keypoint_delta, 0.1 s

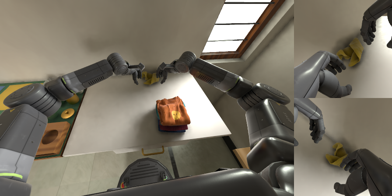R 92 415 504, -17 98 4, -35 -10 93, 40, tips 15 19 124, 21 75 125, 4 74 125, -12 75 122, -28 77 109. L -50 417 496, 19 98 6, -25 10 -96, 40, tips 15 -19 124, 21 -74 125, 4 -75 125, -13 -75 122, -28 -77 109. Base. Head -8 48. Camera 1381, 1 77 64, 100 -1 0

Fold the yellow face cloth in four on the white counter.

R509499497496500505500501496t500500500i500500500m500500500r500500500 L509498497497500496500499505t500500500i500500500m500499499r500500499l500500500 B499499500 E500500
